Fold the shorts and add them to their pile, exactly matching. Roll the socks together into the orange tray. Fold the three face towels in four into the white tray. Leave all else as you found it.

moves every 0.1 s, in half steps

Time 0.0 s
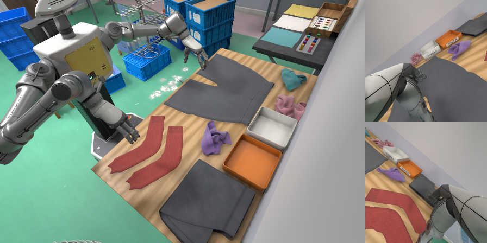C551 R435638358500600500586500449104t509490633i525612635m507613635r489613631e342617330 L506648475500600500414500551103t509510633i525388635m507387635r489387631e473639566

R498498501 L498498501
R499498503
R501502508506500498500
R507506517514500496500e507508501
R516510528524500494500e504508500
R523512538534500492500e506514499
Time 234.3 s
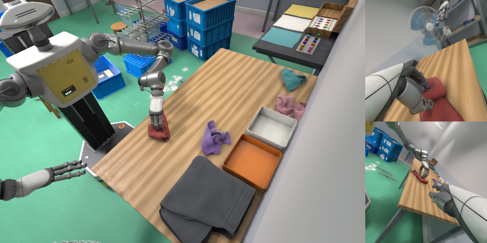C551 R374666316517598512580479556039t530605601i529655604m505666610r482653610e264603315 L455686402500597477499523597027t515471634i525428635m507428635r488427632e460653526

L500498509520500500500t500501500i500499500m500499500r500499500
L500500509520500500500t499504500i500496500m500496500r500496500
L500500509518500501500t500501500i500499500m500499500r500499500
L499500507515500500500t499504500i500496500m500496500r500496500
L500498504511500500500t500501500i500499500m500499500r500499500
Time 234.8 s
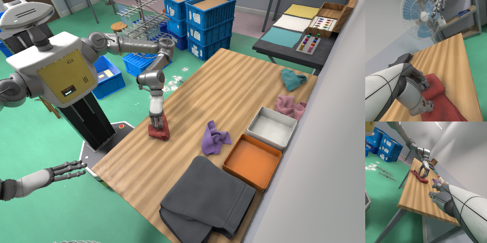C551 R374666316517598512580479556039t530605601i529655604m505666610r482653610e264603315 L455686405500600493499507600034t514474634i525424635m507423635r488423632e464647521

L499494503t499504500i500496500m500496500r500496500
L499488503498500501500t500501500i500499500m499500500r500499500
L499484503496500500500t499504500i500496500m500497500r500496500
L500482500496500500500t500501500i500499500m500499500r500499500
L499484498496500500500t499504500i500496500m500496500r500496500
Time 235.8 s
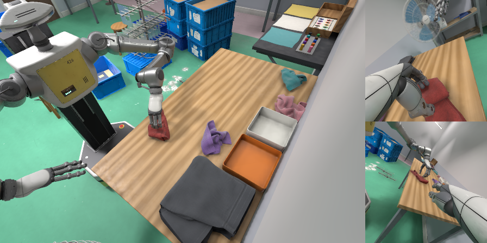C551 R374666316517598512580479556039t530605601i529655604m505666610r482653610e264603315 L455681402500599490499510599049t513482634i525416635m507416635r489416632e464646520

L499496498t499506500i500494500m500494500
hold
hold
hold
L497502503494502501500t500499500i500502500m500502500r500502500
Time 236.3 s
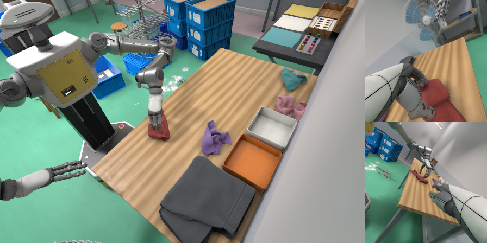C551 R374666316517598512580479556039t530605601i529655604m505666610r482653610e264603315 L455681402500599489499511599061t512487634i525410635m507410635r489410632e464646519

L496506506489502500500t500495499m500501500r500504500
L495512509485502500500t500498500i500501500m500501500r500501500
L494514511483504501500t501496500i500504500m500504500r500503500
L495514509485504500500t500498500i500502500m500501500r500503500
L497512508489502500500t500493499i500504500m500502500r500505500
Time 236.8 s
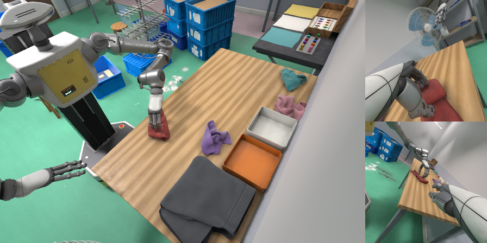C551 R374666316517598512580479556039t530605601i529655604m505666610r482653610e264603315 L454684403500597476502524597052t513483634i525414635m507413635r489415632e461651526

L497512503496502500500t500499500i500502500m500502500r500502500
L497514503t500497500i500505500m500505500r500504500
L498512501504500500500i500505500m500505500
L499510503506500499500t501496500i500505500m500505500r500505499
L501506502506500499500t500499500i500501500m500501500r500504499
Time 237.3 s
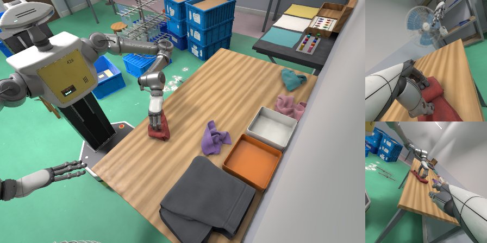C551 R374666316517598512580479556039t530605601i529655604m505666610r482653610e264603315 L453687403499597478503522597042t514479634i525421636m507419635r489420632e460653526

L499506503t500495499i500503499m500502499r500505500
Lt500500501i500502500m500501500r500501500
L498502501t500497500i500505500m500505500r500503500
L500500500496500500500t501497500r500503500
L500500500494500501500t501495500i500505500m500505500r500505500
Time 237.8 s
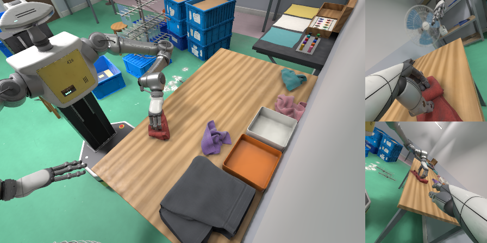C551 R374666316517598512580479556039t530605601i529655604m505666610r482653610e264603315 L453688403499598478503522598034t514475634i525425635m507424635r489425631e460653526

L500500500491500500500t501496500i500505500m500505500r500504500
L500500500491500500500t501496500i500505500m500505500r500505500
L498500501491500500500t501496500i500505500m500505500
L498500501489500500500t501496500i500505500m500505500r500504500
L498500501487500501500t501496500m500505500
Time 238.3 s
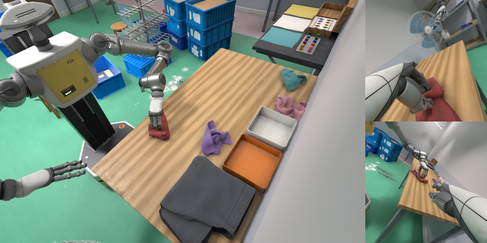C551 R374666316517598512580479556039t530605601i529655604m505666610r482653610e264603315 L453688402500596471503529596020t515469634i525432636m507431635r489432631e458657529

L499500503485500500500t501496500i500504500m500505500r500504500
L500500504483500501500t501496500
L500500504480500500500t500497499i500503499m500501499r500504500
L500502504478500501500t501491498i499506498m500503499r500506500
L498502505478500501500t501485495i499509497m500505498
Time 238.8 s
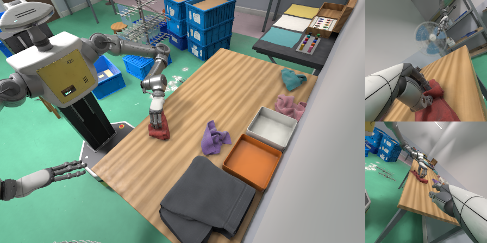C551 R374666316517598512580479556039t530605601i529655604m505666610r482653610e264603315 L453689402499589454502546589008t517461633i525438635m507436635r489439631e453663534

L500502504478500501500t501485495i499509497m500505498
L500502504477500501500t501488496r500502500
L500502504478500501500t501488496
L500500504483500501500t501488496
L499500503489500500500t501488496m499505499
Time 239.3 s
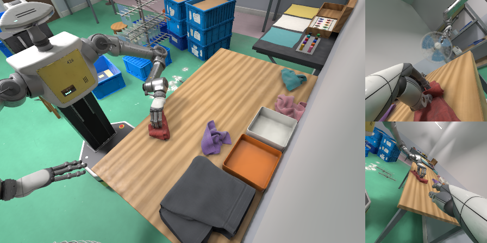C551 R374666316517598512580479556039t530605601i529655604m505666610r482653610e265603315 L454689402498580440502560580005t517459633i525438635m507436635r489441632e446669539

L499500503t501488496
Lt501488496i498509497r500502500
Lt501488496m500505498
Lt501487496
Lt501487496
Lt501487496i499510497m500505498
Lt501487496
Lt501487496m500506498r500502499
Lt501486495i498510496
L498496501t501485495
L499494498t501485495i498511496m500506497r500502500
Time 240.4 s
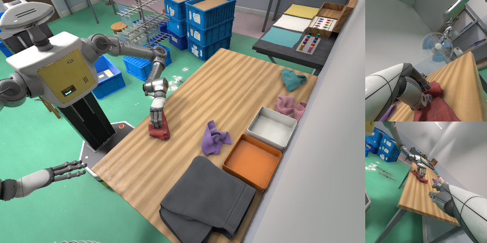C551 R374666316517598512580479556039t530605601i529655604m505666610r482653610e265603315 L453689402499579439502561579005t517459633i525439635m507437636r489443631e445670539

L498490496498502501500t501485495
L498486496496502500500t501485494
L500484496496504500500t501485495
L500484496496504500500t501485495
L499486494498504501500t501485495
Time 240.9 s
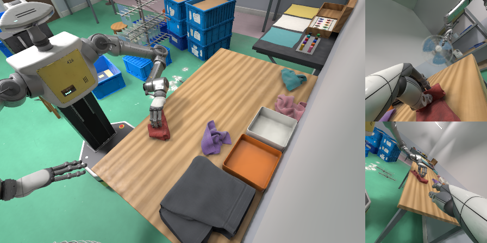C551 R374666316517598512580479556039t530605601i529655604m505666610r482653610e265603315 L454685401497578437504563577004t517459634i526439636m507438635r489444632e448668538

L499486494496504502500t501485494
L500488491496506500500t501485494
L500490489497508499500t501485494
L498492486498508501500t501485495m499506498
L499492483498510501500t501485495
